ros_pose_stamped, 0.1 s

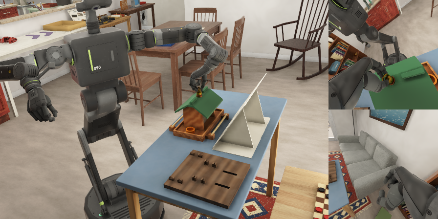R 428 -348 341, 22 35 -91, 92 -38 8, 11, tips 18 29 107, 18 65 108, 7 44 74, -10 40 66, -21 39 60. L 316 413 220, -1 0 -100, 72 69 0, 10, tips 16 -35 125, 24 -62 125, 6 -59 125, -10 -40 64, -21 -40 58. Base. Camera 1542 -494 860, -78 44 -44, 52 85 -8
right_pose: {position: {x: 0.4280, y: -0.3476, z: 0.3408}, orientation: {x: -0.808, y: -0.551, z: -0.193, w: 0.083}}
right_gripper: {position: 0.0111}
right_thumb: {thumb_x: 0.0177, thumb_y: 0.0285, thumb_z: 0.1067}
right_index: {index_x: 0.0176, index_y: 0.0654, index_z: 0.1077}
right_middle: {middle_x: 0.0067, middle_y: 0.0439, middle_z: 0.0743}
right_ring: {ring_x: -0.0096, ring_y: 0.0401, ring_z: 0.0660}
right_little: {little_x: -0.0213, little_y: 0.0391, little_z: 0.0599}
left_pose: {position: {x: 0.3160, y: 0.4126, z: 0.2200}, orientation: {x: -0.391, y: -0.920, z: 0.001, w: 0.003}}
left_gripper: {position: 0.0102}
left_thumb: {thumb_x: 0.0158, thumb_y: -0.0351, thumb_z: 0.1246}
left_index: {index_x: 0.0238, index_y: -0.0617, index_z: 0.1254}
left_middle: {middle_x: 0.0063, middle_y: -0.0588, middle_z: 0.1252}
left_ring: {ring_x: -0.0098, ring_y: -0.0401, ring_z: 0.0643}
left_little: {little_x: -0.0209, little_y: -0.0396, little_z: 0.0579}
base: {forward: 0.0000, left: 0.0000, turn_left: 0.000}

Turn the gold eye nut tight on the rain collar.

right_pose: {position: {x: 0.4278, y: -0.3475, z: 0.3404}, orientation: {x: -0.808, y: -0.551, z: -0.193, w: 0.083}}
right_gripper: {position: 0.0114}
right_thumb: {thumb_x: 0.0177, thumb_y: 0.0281, thumb_z: 0.1064}
right_index: {index_x: 0.0174, index_y: 0.0659, index_z: 0.1084}
right_middle: {middle_x: 0.0067, middle_y: 0.0439, middle_z: 0.0744}
right_ring: {ring_x: -0.0096, ring_y: 0.0402, ring_z: 0.0657}
right_little: {little_x: -0.0212, little_y: 0.0391, little_z: 0.0595}
left_pose: {position: {x: 0.3161, y: 0.4128, z: 0.2198}, orientation: {x: -0.392, y: -0.920, z: 0.001, w: 0.003}}
left_gripper: {position: 0.0091}
left_thumb: {thumb_x: 0.0154, thumb_y: -0.0354, thumb_z: 0.1245}
left_index: {index_x: 0.0237, index_y: -0.0606, index_z: 0.1251}
left_ring: {ring_x: -0.0099, ring_y: -0.0400, ring_z: 0.0644}
left_little: {little_x: -0.0206, little_y: -0.0397, little_z: 0.0580}
base: {forward: -0.0001, left: 0.0000, turn_left: 0.001}
